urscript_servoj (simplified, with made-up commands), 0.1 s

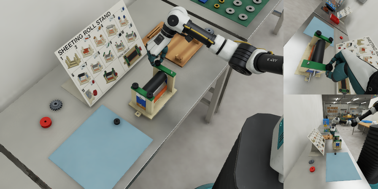R joints 31 34 72 62 -87 -59, 522 -403 148, -1 0 -100, 61 79 -1, 10, tips 15 29 124, 16 66 125, 7 43 71, -10 40 63, -21 39 56. Torso joints 451. Base. Camera 299 501 1233, 18 -54 -82, -95 -31 0
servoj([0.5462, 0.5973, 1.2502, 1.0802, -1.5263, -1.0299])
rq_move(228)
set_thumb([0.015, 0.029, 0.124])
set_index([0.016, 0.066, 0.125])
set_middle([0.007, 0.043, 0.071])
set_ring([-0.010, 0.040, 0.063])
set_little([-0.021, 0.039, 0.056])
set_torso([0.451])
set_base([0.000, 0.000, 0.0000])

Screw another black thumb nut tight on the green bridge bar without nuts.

servoj([0.3622, 0.6142, 1.5006, 0.9154, -1.3090, -0.5166])
rq_move(255)
set_thumb([0.017, 0.052, 0.117])
set_index([0.018, 0.045, 0.118])
set_middle([0.007, 0.043, 0.068])
set_ring([-0.010, 0.040, 0.060])
set_little([-0.020, 0.039, 0.055])
set_base([0.000, 0.000, 0.0005])
